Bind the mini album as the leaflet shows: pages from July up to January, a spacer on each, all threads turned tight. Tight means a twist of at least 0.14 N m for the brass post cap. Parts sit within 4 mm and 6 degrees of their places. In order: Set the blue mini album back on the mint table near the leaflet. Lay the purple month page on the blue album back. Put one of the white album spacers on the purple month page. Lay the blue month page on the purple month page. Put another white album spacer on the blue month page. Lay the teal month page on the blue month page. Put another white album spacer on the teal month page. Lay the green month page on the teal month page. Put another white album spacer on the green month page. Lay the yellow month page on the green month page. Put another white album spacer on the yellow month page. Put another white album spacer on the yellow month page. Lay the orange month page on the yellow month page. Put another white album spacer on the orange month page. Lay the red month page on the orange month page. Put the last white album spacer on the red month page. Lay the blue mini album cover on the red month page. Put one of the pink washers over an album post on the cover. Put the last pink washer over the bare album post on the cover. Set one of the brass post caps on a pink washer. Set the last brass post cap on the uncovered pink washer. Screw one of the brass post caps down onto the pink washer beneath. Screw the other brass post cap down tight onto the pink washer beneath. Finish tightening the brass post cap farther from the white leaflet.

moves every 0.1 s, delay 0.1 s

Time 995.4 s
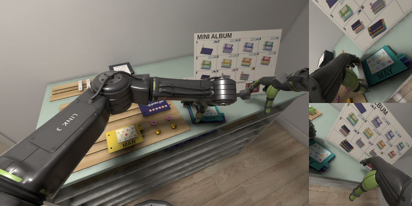C545 R600592347501600500493500600096t515488623i524605624m506606626r490540566l478539559e627551252 L538609348488599500511501401082t515500625i521401625m504406625r488407622l472407608e469554316 E506546

R498498499 Lt501497500i500503501
Rm500498500 L499496499t500501500i500499500m500499500r500499500l500499500
L499490499t499503500i500497500m500496500r500496500l500497499
R499498499i500504499 L498483499t499505500i500496499m500494500r500494500l500495498
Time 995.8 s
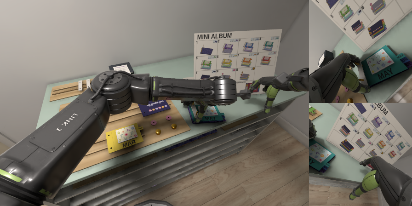C545 R599592347500600500494500600096t515490624i524600626m506604625r490540566l478539559e627551252 L538608348488599500511501401084t515501624i521400625m504406625r488407622l472407608e469554316 E506546

L497473500t500510498i500495499m500489500r500488500l500490495
L494466501500499500500r500489500
L486461504500498500500i500498500l500494496
L475461507501498500500t500502500e481471504
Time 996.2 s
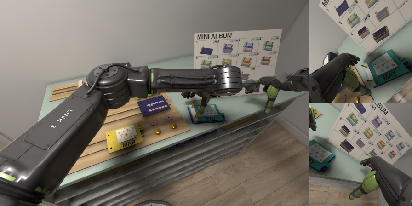C545 R599592347500600500493500600096t515490624i524603625m506604626r490540566l478539559e627551252 L537597348488599500512501401096t515510623i521393624m504396626r488396622l472399604e468549316 E506546

L463470511501497500500e470471506
R497498499 L454481514500497500500e462483507
R491499500 L450491516500497500500e457493506
R483501501500499500500 L449497516500497500500e457499504
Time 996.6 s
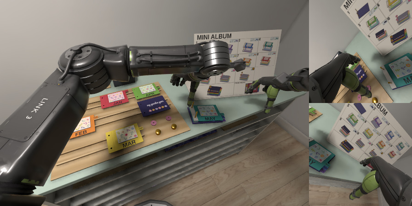C545 R599592347500600500494500600096t515490624i524603625m506604626r490540566l478539559e627551252 L523585353488599500516502401096t515512623i521395625m504394625r488393622l473399604e455539319 E506546

R475499502500498500500 L449499516500497500500e458502502
R467498503500497500500 L449499517500497500500e457500499
R458498503500497500500 L449499516500497500500
R453499504500497500500 L449499516500497501500
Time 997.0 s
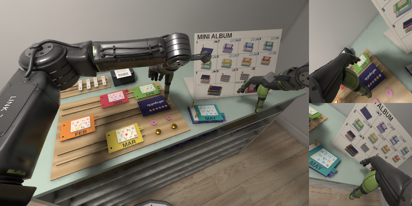C545 R589592348500600500491500600096t515490624i524603625m506604626r490540566l478539559e626551256 L501584360488599499520502402096t515512623i521395625m504394625r488393622l473399604e435539319 E506546

R450499505501497500500 L449500516500497501500
R449499506501496500500 L449499516500497500500
R449499508500496500500e481498534 L450498516501497500500e465502489
R449499510500496500500e477496536 L450499516501497500500e466501487
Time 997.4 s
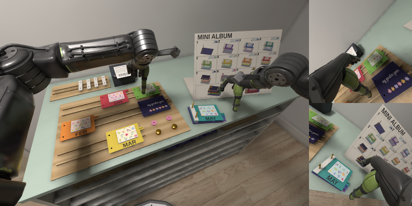C545 R568592351500600501486499599096t515490624i524603625m506604626r490540566l478539559e621551268 L479585368488599498524501403096t515512623i521395625m504394625r488393622l473399604e418540316 E506546

R449498512500497500500 L449499516500497500500
R450498514500497500500 L449499516500497500500
R450499516501496500500 L449499516501497500500
R451499518501496500500 L450499516501497501500
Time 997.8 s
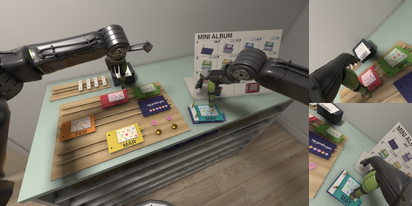C545 R546592356500600500480500598096t515490624i524603625m506604626r490540566l478539559e610550284 L457584375488599498529502404096t515512623i521395625m504394625r488393622l473399604e404541310 E506546

R453499520500496500500 L450498516500497501500
R454498521500496500500e460497528 L450499516500497500500
R454499522501497500500e458496526 L450501516501497500500
R455499523501497500500e456499523 L451503516501497500500
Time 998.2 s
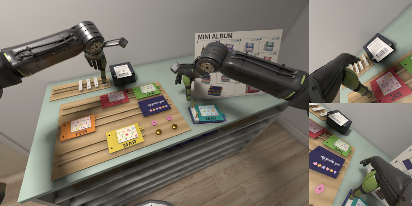C545 R525592365501600500474500597096t515490624i524603625m506604626r490540566l478539559e593550297 L434584382488599498533502406096t515512623i521395625m504394625r488393622l473399604e395543304 E506546

R456501523501496501500e455500520 L452508515501497500500
R456504523501496501500 L454514515501497500500
R458508522501497500500 L458520513501497501500
R461512520501497500500 L462524512500497501500e498509499
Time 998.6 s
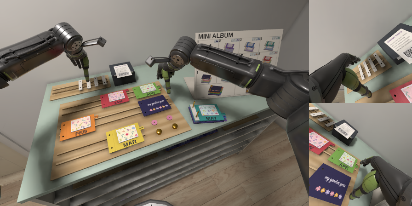C546 R505593376500600500469500595096t515490624i524603625m506604626r490540566l478539559e574549306 L413588390488599498537502407096t515512623i521395625m504394625r488393622l473399604e390546300 E506546

R469516517501497500500 L468524510500497500500e500507500
R476517513501497501500 L475521508501498500500
R484515509 L482517505501498501500
R490509506501499500500 L488509503
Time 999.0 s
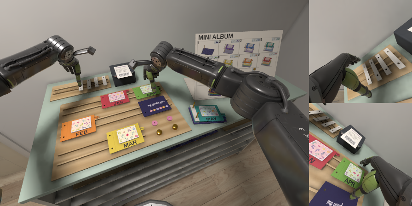C546 R491601384500600500465500594096t515490624i524603625m506604626r490540566l478539559e556554309 L398600394488599497541502409096t515512623i521395625m504394625r488393622l473399604e389550300 E506546

R495504502 L495504501
hold
L501498499
hold
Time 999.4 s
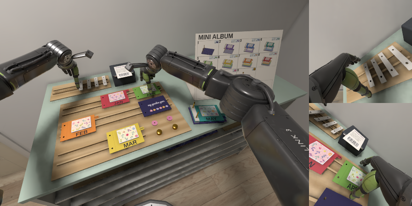C546 R487603386501600501464500593096t515490624i524603625m506604626r490540566l478539559e551555309 L395603396487599497542503409096t515512623i521395625m504394625r488393622l473399604e390552300 E506546

hold
hold
L502498498
R502498499 L503498498
hold
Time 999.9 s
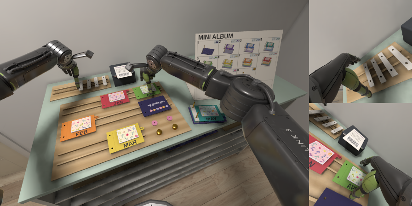C546 R488603386501600501464499593096t515490624i524603625m506604626r490540566l478539559e552555309 L395603396487599497542503409096t515512623i521395625m504394625r488393622l473399604e390552300 E506546

hold
hold
R501504500
R502510500
R502515500500499501500
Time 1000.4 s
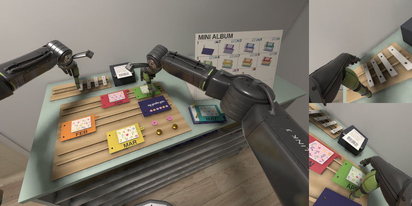C546 R488604386501600501464499593096t515490624i524603625m506604626r490540566l478539559e551555309 L395603396487599497542503409096t515512623i521395625m504394625r488393622l473399604e390552300 E506546

R502515500
R501513499
R500509499
hold
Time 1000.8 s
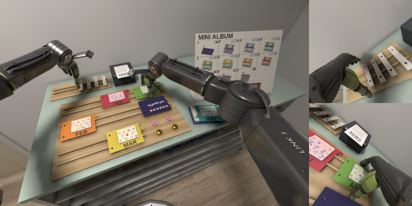C546 R488611387500600501463499593096t515490624i524603625m506604626r490540566l478539559e551559309 L395603396487599497542503409096t515512623i521395625m504394625r488393622l473399604e390552300 E506546

R501500498
hold
hold
Rt500508501i500495500m500494500
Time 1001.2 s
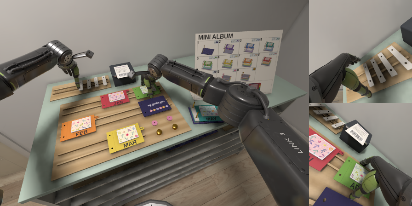C546 R488612387500600501463499593096t515490624i524603625m506604625r490540566l478539559e551560309 L395603396487599497542503409096t515512623i521395625m504394625r488393622l473399604e390552300 E506546

Rt500514501i500489500m500488500
R501500499i500489500
Rt500500501i500501500m500501500
Rt501505501i500499501m500501500r500500499
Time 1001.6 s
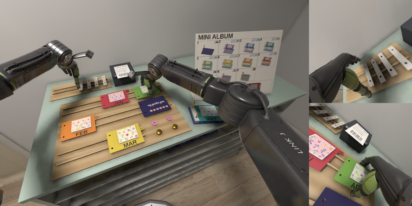C546 R488612387500600501463499593087t515496624i524597625m506598625r490540566l478539559e551560309 L395603396487599497542503409096t515512623i521395625m504394625r488393622l473399604e390552300 E506546

Rt501511502i499497502m500499501r500500497l501500497
R501498499t501514502i499494502m500496501
R501492499t500511501r500500497
R501483499t500511501i500492501m500494500r500500497l501500498
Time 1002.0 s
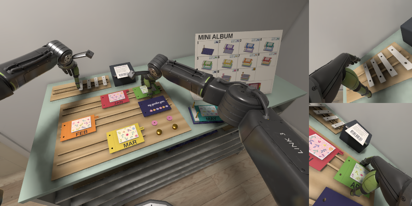C545 R488612387500600501463499593086t515498625i523599626m506599626r490540563l479539557e551560309 L395603396487599497542503409096t515512623i521395625m504394625r488393622l473399604e390552300 E506546

R503472497500501500500l501500498
R506465495501502500500r500500497l500500498
R514460490500503500500r500500497l500500498e517477501
R523460485500504500500
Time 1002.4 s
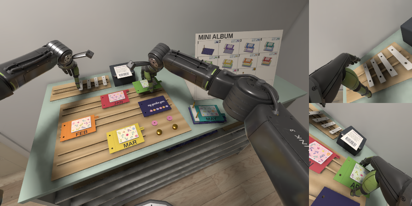C546 R490599385500600501465499594086t515497625i524598626m506598625r490540560l479539555e554555309 L395603395487599497542503409096t515512623i521395625m504394625r488393622l473399604e390552300 E506546

R533468480500505500500m500496500r500501498l500501498
R540479475500506500500
R545489472500506500500
R546496471499505500500r499501499l500501499e548497484
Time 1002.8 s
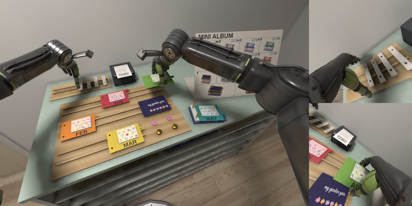C546 R504587376500600502473498596086t515497625i524598626m506598625r491541558l479540552e570547307 L395603396487599497542503409096t515512623i521395625m504394625r488393622l473399604e390552300 E506546

R546499472499505500500
R546499473499505500500
R548500474499505500500t501512501r500501499l500501499
R549500476499505500500
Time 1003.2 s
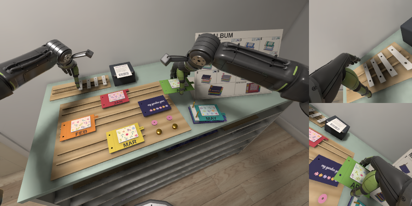C545 R524586365500600502480498598086t515497625i524598626m506598625r490541557l478541552e591547299 L395602396487599497542503409096t515512623i521395625m504394625r488393622l473399604e389552300 E506546

R550500478500505500500e539501470
R550500479500505500500e536499468
R548503482499505500500
R546507484499505500500
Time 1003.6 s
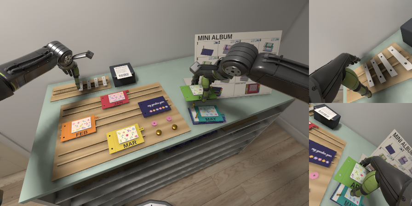C545 R546588355500600502488498599086t515498625i524598626m506598625r490542556l478542551e608548286 L395604396487599497542503409096t515512623i521395625m504394625r488393622l473399604e389552300 E506546

R540509487500504500500
R532511489500503500500
R523511491499502500500
R515509494499502500500
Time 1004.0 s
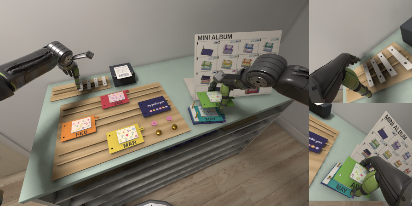C545 R561593350500600502494498600086t515498625i524598626m506598625r490542556l478542551e618551273 L395604396487599497542503409096t515512623i521395625m504394625r488393622l473399604e389552300 E506546

R507505497
hold
hold
hold
R500499499
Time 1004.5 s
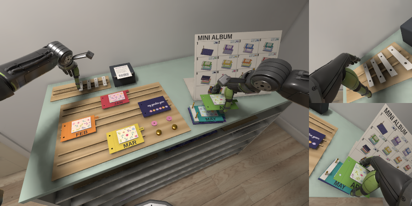C545 R564595349500600501495499600086t515498625i524598626m506598625r490542556l478542551e620552270 L395604396487599497542503409096t515512623i521395625m504394625r488393622l473399604e389552300 E506546

R499499499
R494501498
R488502497
R483504497499499500500
R481505497
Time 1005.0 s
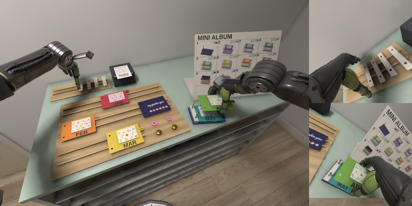C545 R560596349500600501495499600086t515498625i524598626m506598625r490542556l478542551e619553272 L395604396487599497542503409096t515512623i521395625m504394625r488393622l473399604e389552300 E506546

R486507498
R493509498e497500505
R498508498
R500505498
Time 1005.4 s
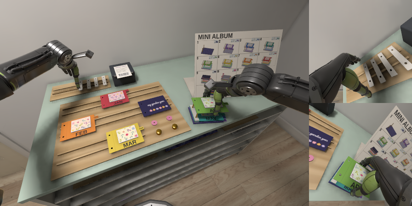C545 R555598348500600500494500600086t515498625i524598626m506598625r490542556l478542551e617552275 L395602396487599497542503409096t515512623i521395625m504394625r488393622l473399604e389551300 E506546

R501504499500500500500
R501505500
R500503500
R500500499
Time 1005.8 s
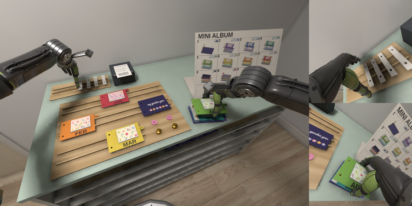C545 R555600348500600499494501600086t515498625i524598626m506598625r490542556l478542551e616553275 L395602396487599497542503409096t515512623i521395625m504394625r488393622l473399604e389552300 E506546

hold
hold
R501503499 L500504500499500500500
R501509499 L500510500499501499500e503501503
R501512499 L500513500499501499500
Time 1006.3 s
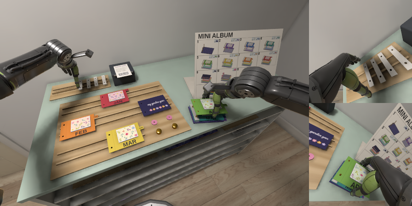C545 R555601348500600500494500600086t515498625i524598626m506598625r490542556l478542551e617553275 L395603396487599497542502409096t515512623i521395625m504394625r488393622l473399604e390552301 E506546

R500513499 L500514500
R500512499 L501513499499500500500
R500507499 L500508499
R501503499 L500503499
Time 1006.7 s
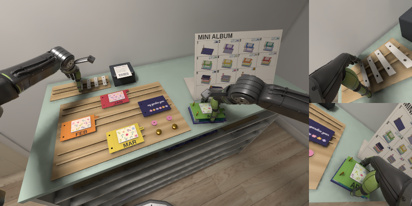C545 R555608348500600499494501600086t515498625i524598626m506598625r490542556l478542551e616556275 L395610396488599495541500409096t515512623i521395625m504394625r488393622l473399604e390554301 E506546

L500500499
hold
hold
Rt500508501i499495501m500496500r500501499 Lt500490502i500506501m500506500r500506499l500505503
Rt500503500i500498500m500499500r500501500 Lt500485502i500512501m500512500r500512499
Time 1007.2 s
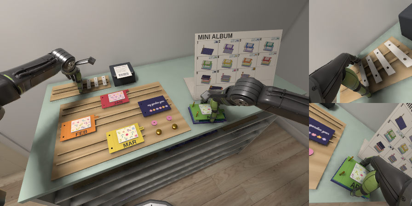C545 R555609348500600499494501600086t515498625i524598626m506598625r490542556l478542551e616556275 L395611396488599495541500409096t515512623i521395625m504394625r488393622l473399604e391555301 E506546

R500499499t500499500i500501500m500501500r500499500 Lt500486501m500512500
Rt500497500i500503500m500504500r500499500 Lt501500500i500501500m500499500r500503500l500499500
Rt500495500m500505500 Lt501496501i500498500m500496500
Rt500492499i500506499m500507500r500499504l500498504 Lt501491502i500502501m500497500
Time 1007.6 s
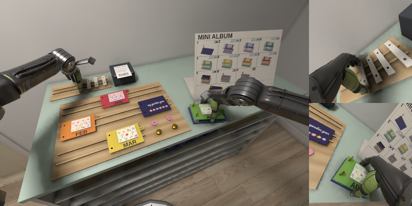C545 R555609348500600500494501600090t515495624i524600625m506600625r490542556l478542551e616556275 L395611396488599495541500409085t515503624i521402625m504405625r488404621l472403606e391555301 E506546

Rl500499503 Lt500486502i500505502m500502500
Rr500499507l501498506 Lt500489502
Rl500500503 Lt500490500i499511502m500504500r500503500l500501500
Rr500500504l500500503
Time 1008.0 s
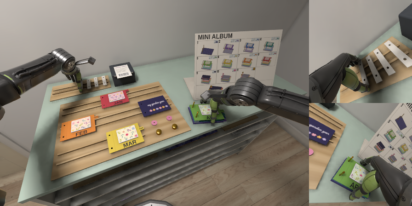C545 R555609348500600499494501600096t515488623i524606624m506607625r490540561l478540555e616556275 L395611396488599495541500409084t515499626i521397625m504402626r488402622l473403606e391555301 E506546

Rr500500502l500500502 Lt500491500r500502500
Rr500500502 Lt501488501i500511502m500502500r500502500l499499500
Rr500500502 Lt501487501m500502500r500502500
Rl501500501
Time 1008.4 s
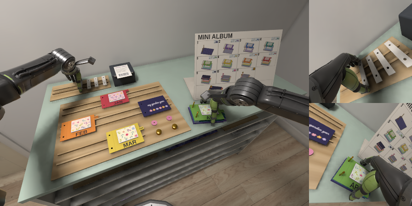C545 R555609348500600499494501600096t515488623i524606624m506607625r490540565l478540558e616556275 L395611396488599495541500409083t514501625i521400626m504405625r488405622l473407608e391555301 E506546

hold
hold
Rl500499501
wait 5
R500498499 L501497499t502487501i499512502
R500491499 L501490499
R501482499 L501481499
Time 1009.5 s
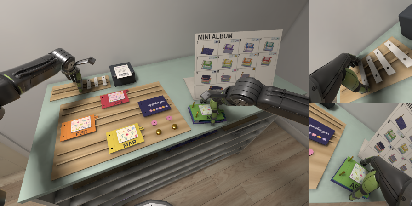C545 R555609348500600499494501600096t515488623i524606624m506607625r490540566l479539560e616556275 L395611396488599495541500409082t515500625i521400626m504407625r488407621l472405607e391555301 E506546

R504473499 L503472498500501500500
R509468499 L508465496500502500500
R523470498 L520461492500502500500
R537477498 L532465488500502500500e500485499
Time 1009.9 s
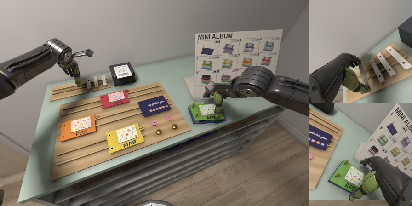C545 R557598348500600500494500600096t515488623i524606624m506607625r490540566l479539560e617552274 L396600396488599495540500408082t515500625i521400626m504407625r488407621l472405607e390551301 E506546

R548488498500499500500 L542475485500503501500e502488501
R553495498 L549486482499503501500e504492502
R552499497 L552495481499503500500e507495505
R549499497501500500500 L551498481499503500500
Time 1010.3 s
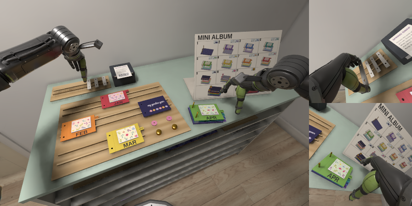C545 R576593348500600500493500600096t515488623i524606624m506607625r490540566l479539560e624551263 L413590390487599496536501407082t515500625i521400626m504407625r488407621l472405607e390546301 E506546

R543499498 L550499481500503500500
R535499498 L551499482500503500500
R526499499 L551500481499502499500
R518499499 L550499481499502499500e521496514
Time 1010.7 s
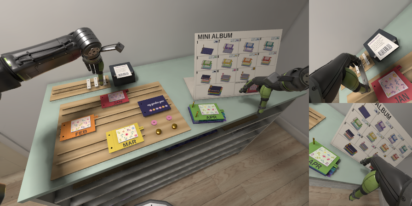C545 R595592347500600501493499600096t515488623i524606624m506607625r490540566l479539560e627551253 L436589382487599497532501405082t515500625i521400626m504407625r488407621l472405607e395545305 E506546

R509499499 L550499481499503500500e523496514
L550499482500503500500e527496515
L550500481500503500500
L550499481499503500500
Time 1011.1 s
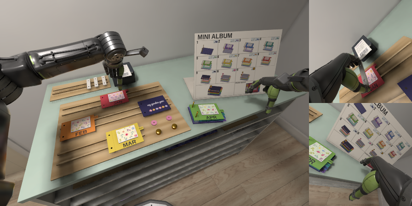C545 R600592347500600500493500600096t515488623i524606624m506607625r490540566l479539560e627551251 L458589374487599497528501404082t515500625i521400626m504407625r488407621l472405607e405544311 E506546

L550499481499503500500
L550499482500503500500
L550499482500503499500e537496510
L550499481500503499500
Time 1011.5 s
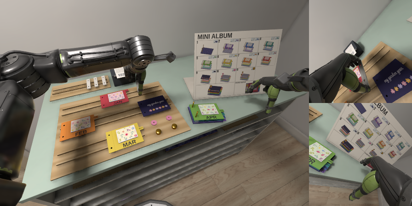C545 R600592347500600501493499600096t515488623i524606624m506607625r490540566l479539560e627551251 L481589366486599497524500403082t515500625i521400626m504407625r488407621l472405607e420544317 E506546

L550499481500503500500
L549499481499503500500
L550499481500503500500
L550500481500503499500t500488501i499512502e547500499
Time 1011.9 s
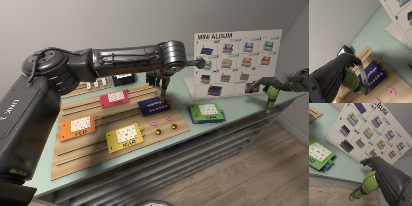C545 R600592347500600501493499600096t515488623i524606624m506607625r490540566l479539560e627551251 L503589358487599497520500402082t515500625i521400626m504407625r488407621l472405607e438543320 E506546

L548502482500503499500e546500496
L546505483500502500500e547502493
L539509485500502500500e540505492
L532510487500502499500e532505492
